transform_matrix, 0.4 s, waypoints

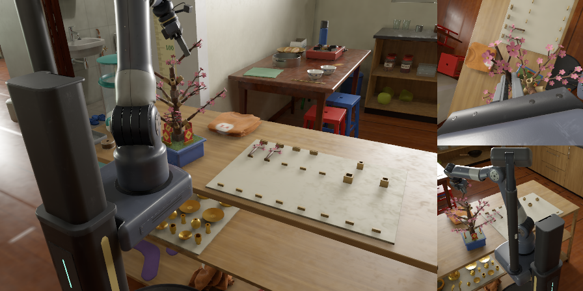R 527 166 1186, 25 -34 -91, -82 -57 -1, 10. Base. Camera -544 -630 1449, 76 47 -44, 52 -86 -3
matrix: 0.510 -0.824 0.248 0.527 -0.750 -0.567 -0.341 0.166 0.421 -0.013 -0.907 1.186; gripper: 0.010
base: 0.000 0.000 0.000

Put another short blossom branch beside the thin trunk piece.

matrix: 0.510 -0.824 0.248 0.508 -0.750 -0.567 -0.341 0.136 0.421 -0.013 -0.907 1.154; gripper: 0.000
